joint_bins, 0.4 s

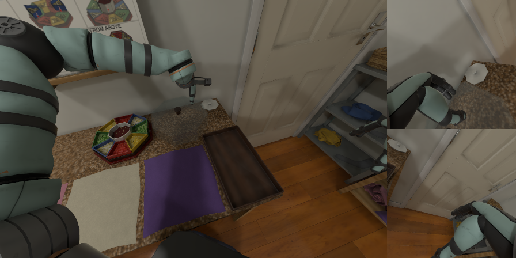R joints 68 92 -35 132 -134 94 -147, 480 -270 975, 0 0 -100, 100 0 0, 81, tips 13 -10 103, 18 89 104, 3 89 105. L joints 126 64 -113 100 -124 69 -115, 625 213 936, -1 0 -100, -96 -28 1, 34, tips 13 -16 104, 17 -63 105, 3 -63 105. Torso joints 155. Base. Head 20 36. Camera 202 29 1264, 60 28 -75, 33 -94 -8

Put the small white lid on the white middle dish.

128 128 128 128 128 128 128 255 128 128 128 128 128 128 128 128 128 105 76 138 43 151 122 104 107 128 128 128 128 128 128 128 128 128 128 128 128 128 128 128
